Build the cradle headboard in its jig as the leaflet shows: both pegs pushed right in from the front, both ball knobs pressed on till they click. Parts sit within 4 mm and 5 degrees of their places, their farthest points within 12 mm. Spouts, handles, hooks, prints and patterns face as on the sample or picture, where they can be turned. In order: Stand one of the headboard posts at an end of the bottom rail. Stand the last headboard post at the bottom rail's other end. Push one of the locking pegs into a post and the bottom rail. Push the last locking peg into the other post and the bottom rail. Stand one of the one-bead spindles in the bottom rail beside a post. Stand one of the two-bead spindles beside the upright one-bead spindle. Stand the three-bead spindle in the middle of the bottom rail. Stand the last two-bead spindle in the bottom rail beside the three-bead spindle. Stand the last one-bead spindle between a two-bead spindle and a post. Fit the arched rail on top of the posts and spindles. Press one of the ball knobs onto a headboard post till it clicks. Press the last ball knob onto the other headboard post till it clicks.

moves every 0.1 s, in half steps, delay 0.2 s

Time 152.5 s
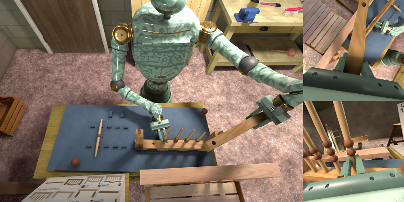C559 R529733318523506403403499477014e458717411 L618663322462591483459500591037e632650393

R498508501e495498496
R498506501
hold
hold
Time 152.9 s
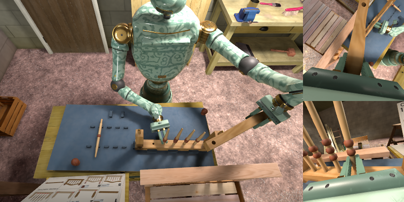C559 R530733318522505403403499478014e458717410 L618664322462591483459500591037e632650393

R498498501500500500500
hold
hold
hold
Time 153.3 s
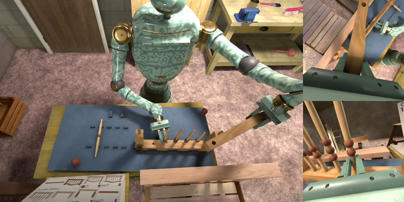C559 R530733318523505403403499477014e457717410 L618664321462591483459500591037e632650393

R501498502500500500520
hold
hold
hold
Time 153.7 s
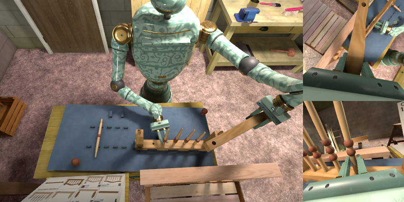C559 R530733318523505403403500477034e458717410 L618663321462591483459500591037e632650393

R497500506503500501500
R493504522507502501500
R481506537513504502500
R463506551522504502500
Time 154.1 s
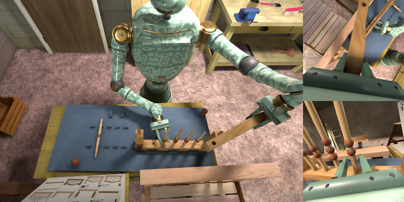C559 R529734319522507403403500478034e457717411 L618663321462591483459500591037e632650393

R443504555530504502500e439500530
R428502547533504503500e431488523
R419500536536504504500e430480517
R415500527536506504500e430474509
